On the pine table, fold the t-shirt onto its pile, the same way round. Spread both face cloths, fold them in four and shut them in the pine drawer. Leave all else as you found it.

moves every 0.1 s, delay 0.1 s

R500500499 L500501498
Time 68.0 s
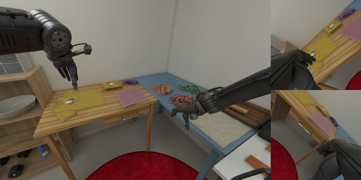C528 R556599343500600500456500590080t513490603i518589604m503590605r489590602l476588586e582501275 L440544341500600500544500410081t513510603i518411604m503410605r489410602l476412586e421507249 E473528

E508510
E526536
E549568
E567593
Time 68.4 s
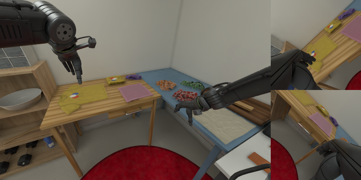C530 R559596347500600500457500590080t513490603i518589604m503590605r489590602l476588586e585498279 L444541346500600500543500410081t513510603i518411604m503410605r489410602l476412586e424504255 E476532

R499501498 E571599
E560582
E537551
L499500499
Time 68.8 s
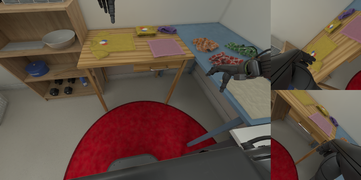C553 R589591329500600500485500599080t513490603i518589604m503590605r489590602l476588586e594493257 L479536362500600500515500401081t513510603i518411604m503410605r489410602l476412586e433499280 E492554

hold
hold
hold
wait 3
B504499500
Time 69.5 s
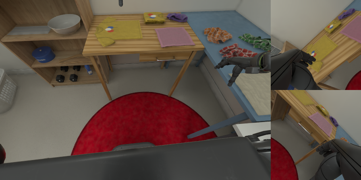C557 R598588327500600500489500599080t513490603i518589604m503590605r489590602l476588586e600490255 L489533365500600500511500401081t513510603i518411604m503410605r489410602l476412586e440496285 E494557

B510497500
B517495500
B523493500
R500501501 B528491500
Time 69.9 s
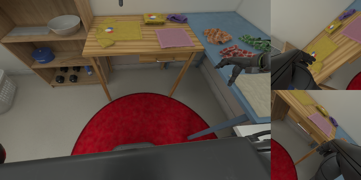C557 R594587328500600500490500600080t513490603i518589604m503590605r489590602l476588586e595489256 L485531366500600500510500401081t513510603i518411604m503410605r489410602l476412586e436495288 E494557

B534489500
B539487500
B544486500
B548485501
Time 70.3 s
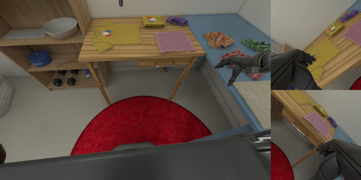C558 R597589327500600500490500599080t513490603i518589604m503590605r489590602l476588586e599491255 L488534365500600500510500401081t513510603i518411604m503410605r489410602l476412586e439497286 E494557

B552484501
B556483500
B559482500
B561481500
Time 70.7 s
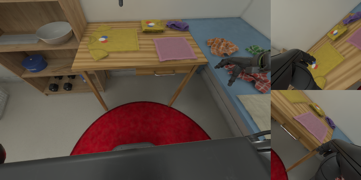C558 R594589329500600500489500599080t513490603i518589604m503590605r489590602l476588586e595491257 L485534367500600500511500401081t513510603i518411604m503410605r489410602l476412586e436497288 E494557

B562480501
B563480500
B564480500
B563480500
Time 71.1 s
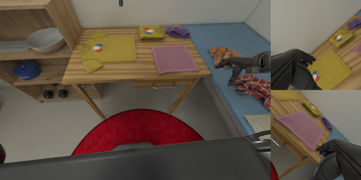C557 R596586328500600500488500599080t513490603i518589604m503590605r489590602l476588586e599488258 L486531364500600500512500401081t513510603i518411604m503410605r489410602l476412586e439494288 E494557

B562480501
B561481501
B559482500
B556483500
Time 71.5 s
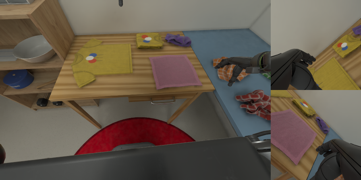C557 R597588329500600500489500599080t513490603i518589604m503590605r489590602l476588586e598490257 L488532367500600500511500401081t513510603i518411604m503410605r489410602l476412586e438496288 E494557

B552483500
B548485500
B544486500
B539488501
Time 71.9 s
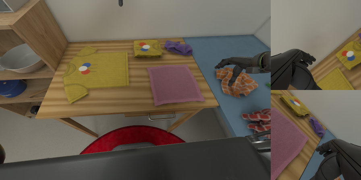C557 R596589326500600500491500600080t513490603i518589604m503590605r489590602l476588586e597491253 L488534365500600500509500400081t513510603i518411604m503410605r489410602l476412586e438497286 E494557

B534489501
B529491500
B523493500
B517495500
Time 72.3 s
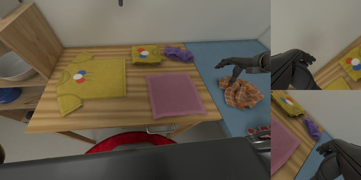C558 R596587326500600500489500599080t513490603i518589604m503590605r489590602l476588586e598489255 L487532364500600500511500401081t513510603i518411604m503410605r489410602l476412586e438495286 E494557

B510497500
L498500497
hold
hold
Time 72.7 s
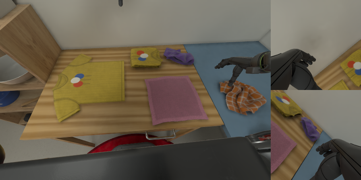C558 R594586323500600500491500600080t513490603i518589604m503590605r489590602l476588586e594488250 L486531363500600500509500400081t513510603i518411604m503410605r489410602l476412586e434494284 E494557

hold
hold
hold
hold
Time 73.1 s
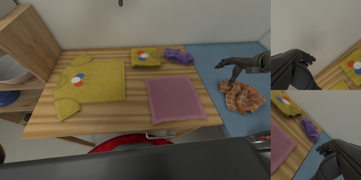C557 R597585327500600500490500600080t513490603i518589604m503590605r489590602l476588586e598487254 L488530366500600500510500400081t513510603i518411604m503410605r489410602l476412586e438493287 E494557

hold
hold
R500500499501501500500
R502500499502503502500
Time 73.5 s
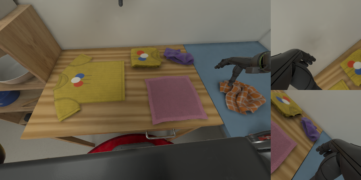C558 R594586324500600500491500600080t513490603i518589604m503590605r489590602l476588586e594488251 L486531364500600500509500400081t513510603i518411604m503410605r489410602l476412586e435494285 E494557

R505500498503505504500
R508500497505508506500
R510501497507511508500
R510504497508514511500
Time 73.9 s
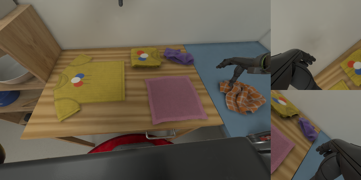C558 R595586324496600503496497600080t513490603i518589604m503590605r489590602l476588586e597490248 L486531364500600500509500400081t513510603i518411604m503410605r489410602l476412586e435494285 E494557

R508508498508516514500
R503513500508516517500
R494517502507516520500e539555472 L499501499
R482521506506514523500e540566477
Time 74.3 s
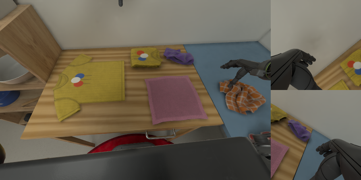C558 R598587324483598514514488598080t513490603i518589604m503590605r489590602l476588586e608500238 L486531364500600500509500400081t513510603i518411604m503410605r489410602l476412586e435494285 E494557

R467524511504510524500e537573489
R451523517502506525500e532576504
R434520521500500524500e525577520
R418512523499495522500e518573534
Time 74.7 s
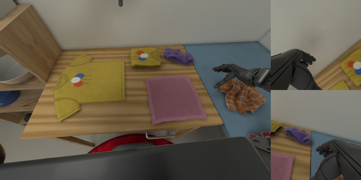C558 R589594327461589523531489595080t513490603i518589604m503590605r489590602l476588586e620523233 L486531364500600500509500400081t513510603i518411604m503410605r489410602l476412586e435494286 E494557

R405504522498489518500e510567551
R397494518497484513500e500555563
R394486511497479507500e492541573
R395481503497476501500e483523578 Le501500501
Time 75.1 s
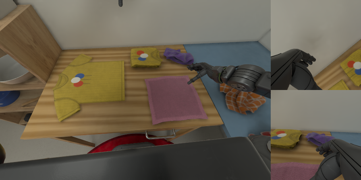C557 R563596338440578516523497597080t513490603i518589604m503590605r489590602l476588586e629546250 L488530366500600500510500400081t513510603i518411604m503410605r489410602l476412586e438493287 E494557

R402477494499474495500e476504580
R413477486501474488500e470485576 Le502502502
R427478481503475482500e465471569
R442481479504478478500e461457560
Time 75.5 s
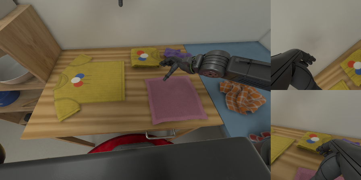C557 R530589337440580497495500600080t513490603i518589604m503590605r489590602l476588586e622551275 L488530366500600500510500400081t513510603i518411604m503410605r489410602l476412586e438493286 E494557

R456485479506481476500e462450548
R470489481507485474500e461446537
R482491485508488474500e463446526
R491492489508491475500e467448517
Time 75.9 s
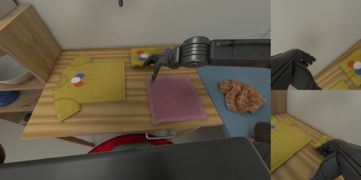C557 R515584330464593490472499596080t513490603i518589604m503590605r489590602l476588586e610536292 L488530365500600500510500400081t513510603i518411604m503410605r489410602l476412586e438493286 E494557

R497493492507493477500e471453510
R501494495507495481500e475461505
R503495497506497485500e480469501
R503497498504499490500
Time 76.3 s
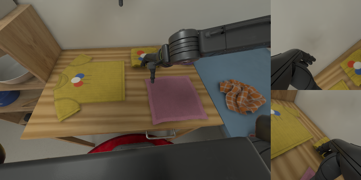C558 R511583326490599496464500593080t513490603i518589604m503590605r489590602l476588586e597522294 L486531364500600500509500400081t513510603i518411604m503410605r489410602l476412586e435494285 E494557

R502499498502500494500
R500500499501500497500
hold
hold
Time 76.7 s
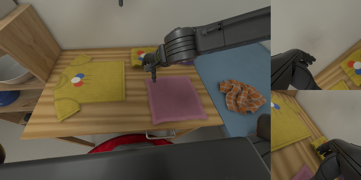C558 R512582325500600500463500593080t513490603i518589604m503590605r489590602l476588586e593517295 L486531364500600500509500400081t513510603i518411604m503410605r489410602l476412586e435494285 E494557

hold
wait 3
R499501497
hold
hold
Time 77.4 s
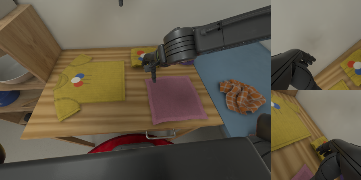C558 R512582325500600500463500593080t513490603i518589604m503590605r489590602l476588586e593516295 L486531364500600500509500400081t513510603i518411604m503410605r489410602l476412586e435494285 E494557

hold
L498501498m500501500r500501500
R498501499t500506501i500494501m500494500r500494500l500496502 L495502496t500494501i500506501m500506500r500506500l500504502
R496501499t500511501i500489501m500488500r500488500l500491504 L491503493t500489501i500511501m500512500r500512500l500509504
R493502499t500511501i500487501m500488500r500488500 L485504490t500489501i500512501m500512500r500512500
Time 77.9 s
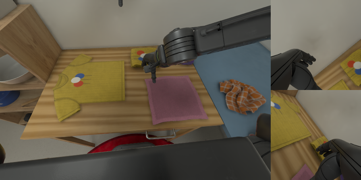C558 R512582325500600500463500593080t513490603i518589604m503590605r489590602l476588586e593516295 L486531364500600500509500400081t513510603i518411604m503411605r489411602l476412586e434494285 E494557

R491502499t500511500i500490500m500489500r500489500 L480506487t500491500i500508500m500507500r500506500
R489503499t500510501i500496501m500498500r500495500l501496502 L473509483500501500500t500489501i500505501m500502500r500505500l500504502e473495487
R487503499t500501500i500499500m500499500r500499500l501496502 L469511480t500499500i500501500m500502500r500502500l501504502e469496484
R486504499t500505500i500498500m500498500r500499500 L466512478t500494500i500502500r500504500e466497482
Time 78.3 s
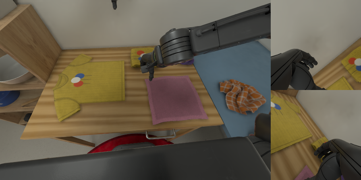C558 R510582325500600500463500593057t513505605i518574606m503575605r490575602l476579590e590516297 L480533360500600500509500400060t513496605i518425606m503423605r490423602l476421590e428493282 E494557

R485504499t501518498i500490499m500494499 L466513478500501500500t501481498i500510500m500506500e466500482
R486505500t500500499i500499500m500497500 L466514479t500500499i500501500m500503500e466502482
R486505499 L467516479t500491499i500506500m500505500e467504482
R487506499t499490500 L467516479499501500500t499511500i500496499m500499500e468505483
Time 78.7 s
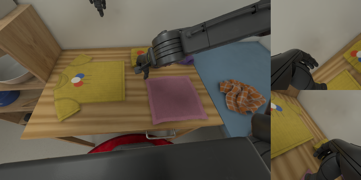C558 R505583325500600500463500593042t513516604i518568606m503572605r490574602l477575592e586515300 L469536354500600501507501400042t513484604i518431606m503427605r490426602l477425592e416492276 E494557

R487506499m500501500 L468517480m500499500e466511486
R487506500 L469517480e464517488
R487507499 L469519481500501500500
R487507499 L470519482
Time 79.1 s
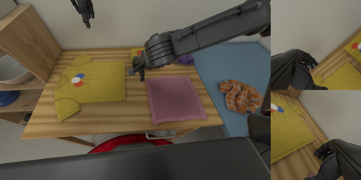C557 R504584327500600500462500593054t512506604i518573606m503573605r490574602l477575592e584515305 L462540350500600500507500400052t512492604i518428605m503427605r490426602l477425592e408495272 E494557

R488507499 L471520482
R488507499 L472520482500501501500
R489507499 L472520483e471523487
R488508499 L473521484499501500500
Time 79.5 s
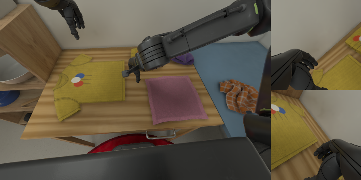C558 R497587326500600500463500593054t512506604i518573606m503573605r490574602l477575592e577516305 L448548342500600501506501400055t512494604i518427605m503427605r490426602l477425592e394501266 E494557

R489508500 L473522485499501500500
R489508500 L473523485
R490508499e487499504 L474522486500501500500
R490508498 L476522486e479525485
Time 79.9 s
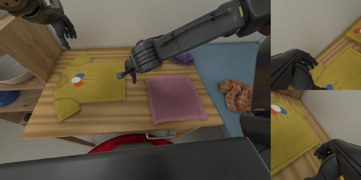C558 R493589326500600500463500593054t512506604i518573606m503573605r490574602l477575592e572517307 L439555337500600500504500400055t512494604i518427605m503427605r490426602l477425592e385509261 E494557

R490508499 L476523487500501500500e479529486
R490509499 L477524488e481529486
R490510500 L477525489500501501500e483527485
R491510499 L478525489e484529485
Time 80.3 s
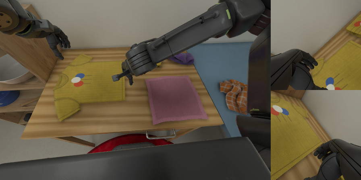C558 R489592326500600500463500593054t512506604i518573606m503573605r490574602l477575592e568518309 L431562334501600500503500400055t512494604i518427605m503427605r490426602l477425592e378519256 E494557

R491510499 L478526488500501500500e485531484
R491510499 L479528488500501500500e486530483
R491511499 L479529489e488528482
R491512499500501500500 L479530489e491529484
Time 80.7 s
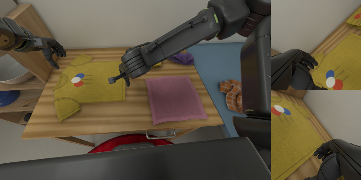C558 R486595326500600500463500593054t512506604i518573606m503573605r490574602l477575592e564520311 L423571330500600500502500400055t512494604i518427605m503427605r490426602l477425592e372529250 E494557

R492513499 L480531490500501501500e492527483
R492513499 L480532490e493526482
R492514499500501500500 L481533491500501500500e494525482
R492514499 L481534491500501500500
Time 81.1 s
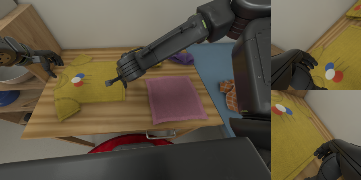C557 R487601326500600500463500593054t512506604i518573606m503573605r490574602l477575592e564524314 L421583327500600500502500400055t512494604i518427605m503427605r490426602l477425592e374540244 E494557

R492514500500501501500 L482535491
R493514499500501501500 L482535491500501500500
R493515499500502501500 L483536492
R493515499 L483537493500501500500
